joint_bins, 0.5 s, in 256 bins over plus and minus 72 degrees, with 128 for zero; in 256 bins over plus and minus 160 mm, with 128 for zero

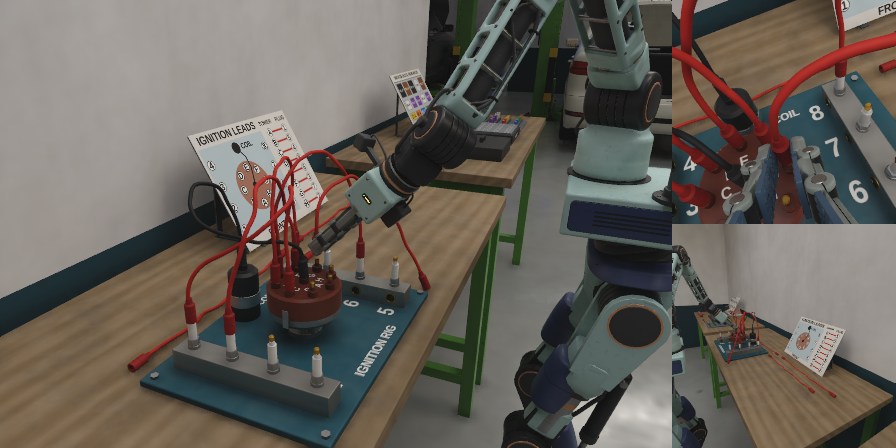R joints -69 41 -9 104 -66 40 126, 456 405 982, 70 -10 -71, -14 -99 0, 14. Torso joints 417. Base. Camera 94 1140 1328, 39 -85 -36, -91 -42 0

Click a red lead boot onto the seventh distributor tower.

127 133 126 128 125 125 134 0 128 128 128 128
